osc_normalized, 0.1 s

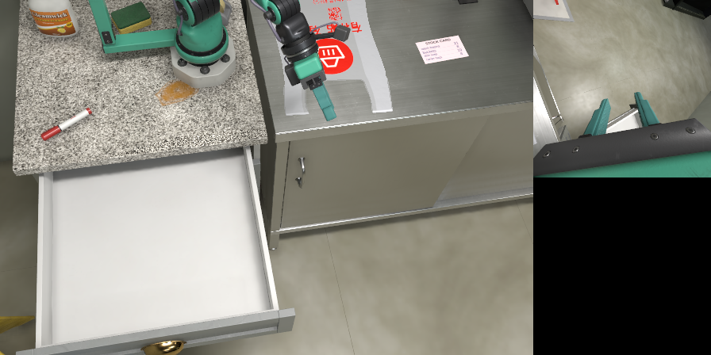R 386 224 419, 60 35 -72, 79 -16 59, 43. Camera 1026 -29 1374, -47 10 -88, 16 99 2

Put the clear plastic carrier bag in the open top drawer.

[-0.073, 0.107, -0.074, 0.070, 0.057, -0.028, 0.45]
